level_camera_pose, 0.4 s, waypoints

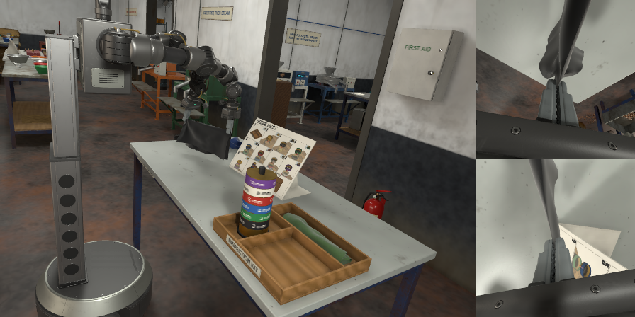R 8 461 1695, 0 100 0, 55 0 84, 2. L -245 464 1861, -28 94 18, -55 0 -83, 2. Base. Camera 654, 4 34 94, 99 -12 0
R502615674500600500555500584002 L439616715472594518445500417002 B500500500

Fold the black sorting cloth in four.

R503616674505600507555491583001 L439617716478594525445509417000
